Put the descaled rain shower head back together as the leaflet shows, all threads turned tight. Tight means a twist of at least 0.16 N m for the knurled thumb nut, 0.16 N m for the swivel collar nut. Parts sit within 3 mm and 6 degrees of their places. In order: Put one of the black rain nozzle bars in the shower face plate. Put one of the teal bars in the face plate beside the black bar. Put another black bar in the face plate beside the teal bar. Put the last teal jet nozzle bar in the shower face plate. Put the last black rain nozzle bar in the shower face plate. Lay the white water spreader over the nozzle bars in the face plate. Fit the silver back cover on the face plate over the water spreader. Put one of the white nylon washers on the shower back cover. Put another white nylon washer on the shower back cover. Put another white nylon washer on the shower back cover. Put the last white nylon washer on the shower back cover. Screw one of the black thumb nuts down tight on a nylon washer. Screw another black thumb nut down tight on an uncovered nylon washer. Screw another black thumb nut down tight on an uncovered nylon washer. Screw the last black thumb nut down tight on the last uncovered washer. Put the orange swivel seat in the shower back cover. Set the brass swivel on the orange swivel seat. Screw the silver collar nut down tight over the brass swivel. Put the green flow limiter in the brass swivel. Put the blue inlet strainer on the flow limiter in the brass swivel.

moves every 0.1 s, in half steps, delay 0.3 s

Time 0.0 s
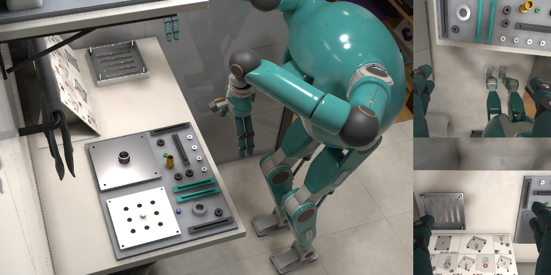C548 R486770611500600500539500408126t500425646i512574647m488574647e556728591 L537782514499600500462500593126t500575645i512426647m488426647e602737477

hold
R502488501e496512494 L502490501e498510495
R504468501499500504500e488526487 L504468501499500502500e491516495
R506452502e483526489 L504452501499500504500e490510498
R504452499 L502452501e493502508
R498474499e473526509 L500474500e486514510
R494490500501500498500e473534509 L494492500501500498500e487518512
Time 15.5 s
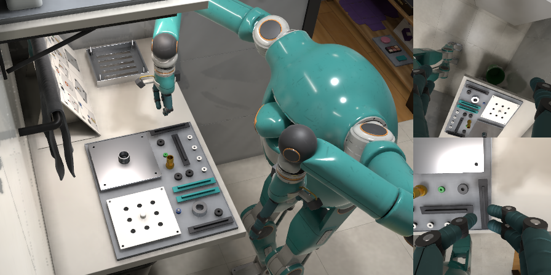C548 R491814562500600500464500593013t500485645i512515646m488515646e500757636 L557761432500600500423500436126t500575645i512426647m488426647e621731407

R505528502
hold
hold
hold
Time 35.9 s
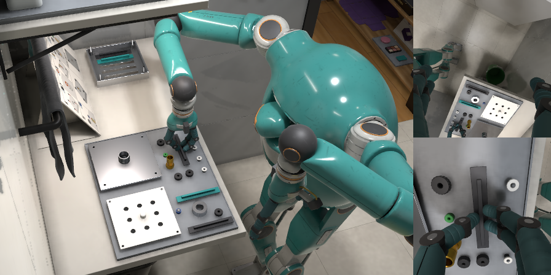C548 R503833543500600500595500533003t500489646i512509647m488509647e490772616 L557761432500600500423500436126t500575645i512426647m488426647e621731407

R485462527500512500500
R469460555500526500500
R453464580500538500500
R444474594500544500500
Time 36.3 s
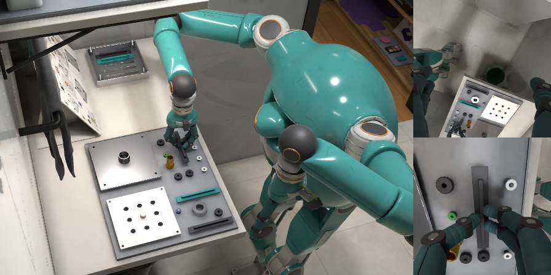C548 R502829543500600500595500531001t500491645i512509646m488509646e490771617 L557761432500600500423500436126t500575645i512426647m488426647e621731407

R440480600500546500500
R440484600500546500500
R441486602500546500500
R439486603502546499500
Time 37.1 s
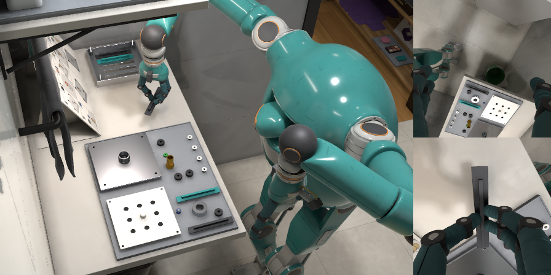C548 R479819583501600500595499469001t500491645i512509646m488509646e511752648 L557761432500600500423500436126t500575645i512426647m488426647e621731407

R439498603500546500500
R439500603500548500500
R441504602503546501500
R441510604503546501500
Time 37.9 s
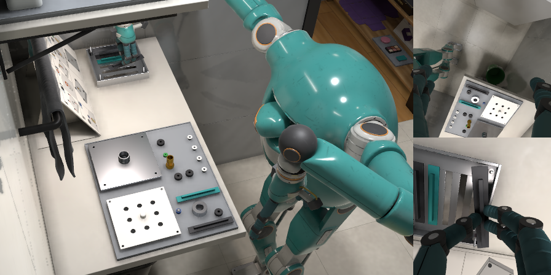C548 R453819627500600500553500415001t500491645i512509646m488509646e521745655 L557761432500600500423500436126t500575645i512426647m488426647e621731407

R489526515
hold
R500498500501502502500
hold
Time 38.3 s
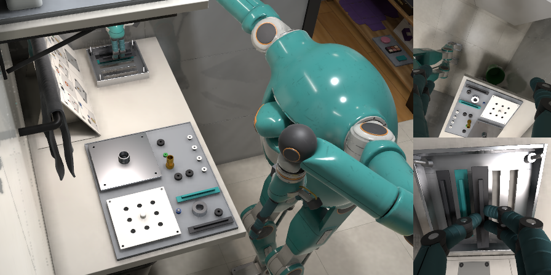C548 R445827640500600500534500406001t500491645i512509646m488509646e517750653 L557761432500600500423500436126t500575645i512426647m488426647e621731407

R500500500500500500500
R499500498
R499500498
hold
R497506499500498500500
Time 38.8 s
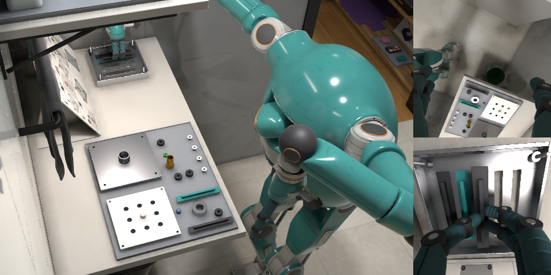C548 R445828640500600500533500406001t500491645i512509646m488509646e517751653 L557761432500600500423500436126t500575645i512426647m488426647e621732407

R497518497499496498500
R497526499499496498500
R497528499
R500522500
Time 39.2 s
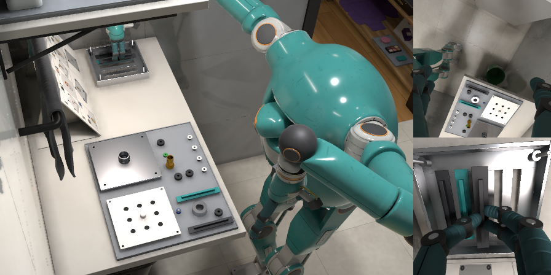C548 R445829640500600500534500406001t500491645i512509646m488509646e516752652 L557761432500600500423500436126t500575645i512426647m488426647e621732407

hold
hold
hold
Rt500505498i500496499m500496499
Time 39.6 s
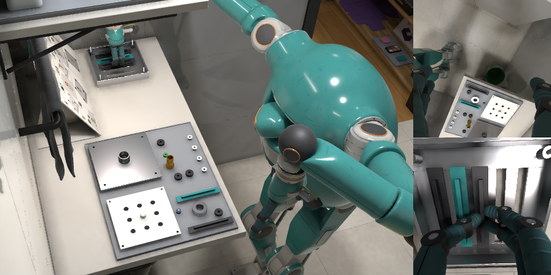C548 R444834640501600500535500406001t500491645i512509646m488509646e515754652 L557761432500600500423500436126t500575645i512426647m488426647e621732407

R500500500500498500500t500501500i500499500m500499500
Rt500498500i500501500m500502500
R500496500500500500500t500497500i500503500m500503500
R500480500t500497499
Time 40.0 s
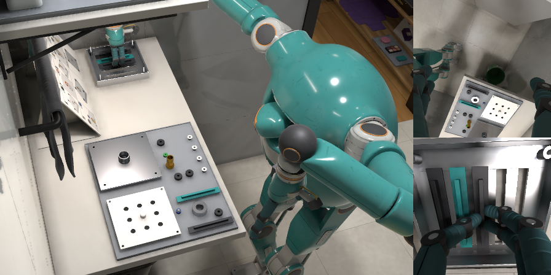C548 R444834640501600500536500407002t500490645i512510646m488509647e515754652 L557761432500600500423500436126t500575645i512426647m488426647e621732407

R502464495500498500500m500502500
R514460469500482500500t500498500m500502500
R530466439500464500500i500501500
R544474414500446500500t500499501i500501500
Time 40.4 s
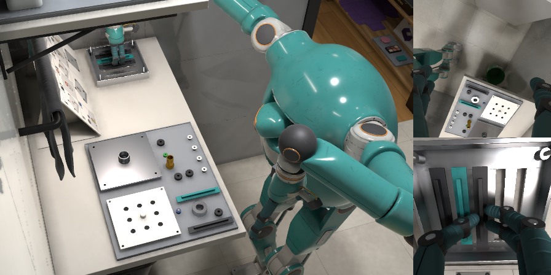C548 R444831640500600500536500407008t500487645i512512646m488512647e515754652 L557761432500600500423500436126t500575645i512426647m488426647e621732407

R552482401499436498500m500501500
R555486393499430498500t500499500i500501500
R554490394499430498500
R555492391500430500500
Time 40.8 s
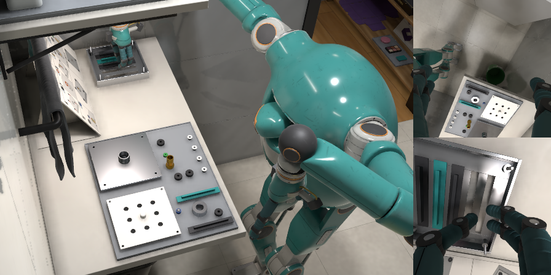C548 R452824626500600500562500422011t500485645i512513646m488514647e518749653 L557761432500600500423500436126t500575645i512426647m488426647e621732407

R555496393497430499500
R555496393497430499500
R555496391499430498500e461522472
R554496394499430498500e457524465
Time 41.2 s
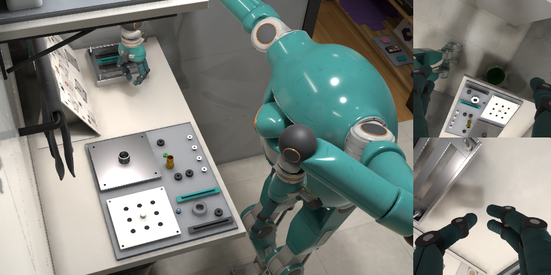C548 R464822603500600501593501464012t500485645i512514646m488514647e517748653 L557761432500600500423500436126t500575645i512426647m488426647e621732407

R554496394500430500500
R555498391500430500500
R554500394499430498500
R553498392499430498500
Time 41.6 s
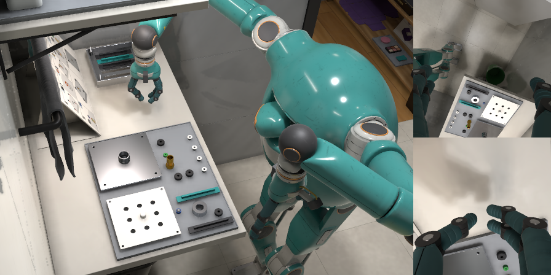C548 R475821580500600501599500516012t500485645i512514646m488514647e510753647 L557761432500600500423500436126t500575645i512426647m488426647e621731407

R555498393499430498500
R555500393497430499500e448528404
R555500393497430499500e456522395
R555502393500430500500e463522386
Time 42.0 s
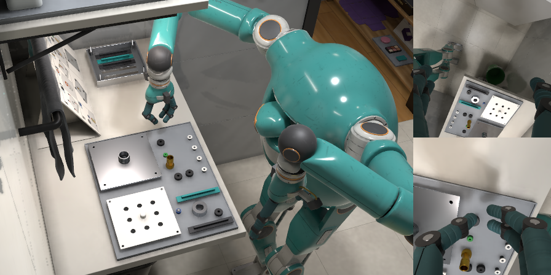C548 R489821554500600501573499568012t500485645i512514646m488514647e495763628 L557761432500600500423500436126t500575645i512426647m488426647e621731407

R553500392500430500500
R554506394499430498500
R555506393499430498500
R554508394498430501500
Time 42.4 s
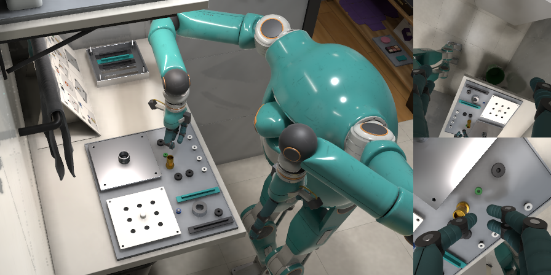C548 R501821530500600501529499596012t500485645i512514646m488514647e487768603 L557761432500600500423500436126t500575645i512426647m488426647e621731407

R553514398498434501500
R542520420498454501500
R528520444500476500500
R513514473
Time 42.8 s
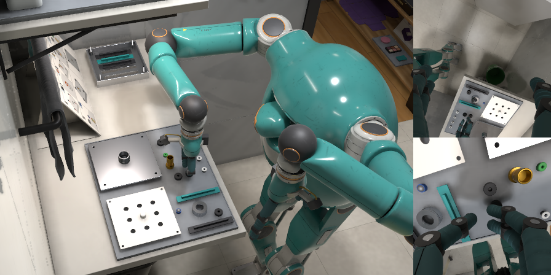C548 R512823508500600501478499597012t500485645i512514646m488514647e486771577 L557761432500600500423500436126t500575645i512426647m488426647e621731407

R503506492497498499500
hold
hold
R510512505
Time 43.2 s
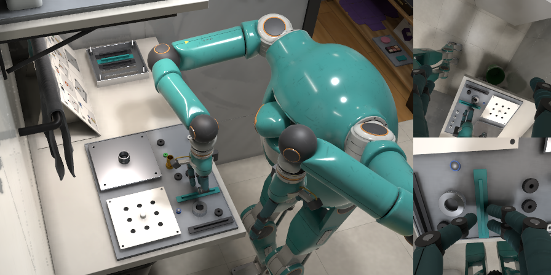C548 R516826500500600500467500594012t500485645i512514646m488514647e488773569 L557761432500600500423500436126t500575645i512426647m488426647e621731407

R520524507
R517532506
R508530503
R503520501
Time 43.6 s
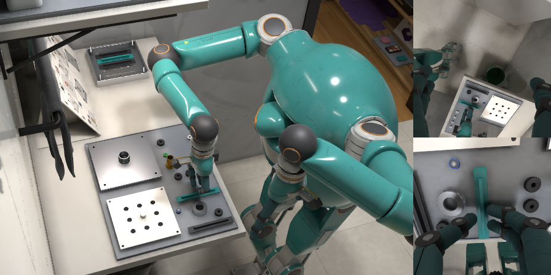C548 R518828501500600500467500594012t500485645i512514646m488514647e488773570 L557761432500600500423500436126t500575645i512426647m488426647e621731407

hold
hold
hold
Rt500504500i500495500m500495500
